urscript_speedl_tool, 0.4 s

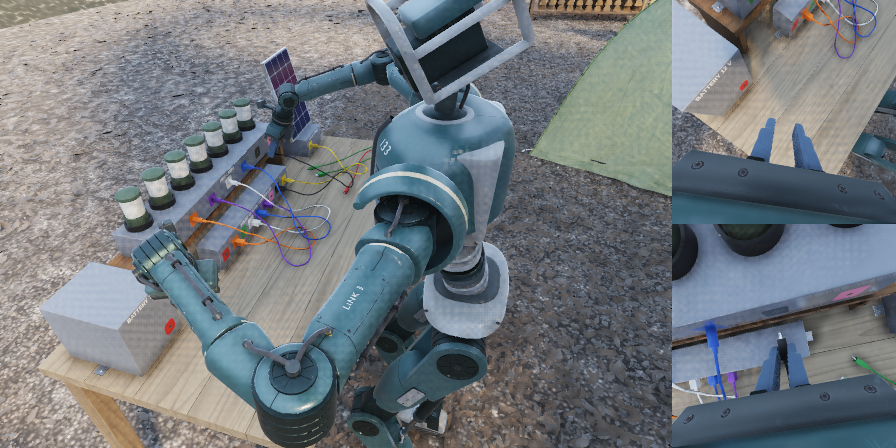R -238 670 1279, -36 93 11, 31 1 95, 12. L -285 590 569, -6 88 47, 99 1 12, 25. Base. Camera 813, -3 61 79, 100 5 0

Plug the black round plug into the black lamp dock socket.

speedl(in_tool([0.008, 0.000, 0.004, 0.00, 0.00, 0.00]), a=5) # right
rq_move(254) # right
speedl(in_tool([0.000, 0.000, 0.000, 0.00, 0.00, 0.00]), a=5) # left
rq_move(197) # left
set_base([0.000, 0.000, 0.000])
